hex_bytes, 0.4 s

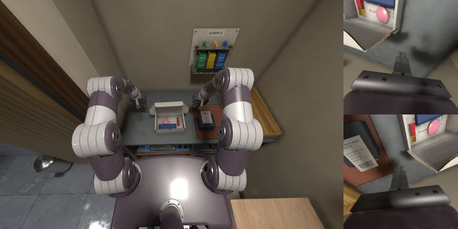R 168 668 523, -22 95 21, -97 -23 4, 0. L -200 669 531, 21 96 20, -97 23 -8, 0. Base. Camera 1710, 0 83 55, 100 0 0

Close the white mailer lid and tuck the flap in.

7C585C8207FB8067E5FFF8177CA80C7F48037D5FFF800800800
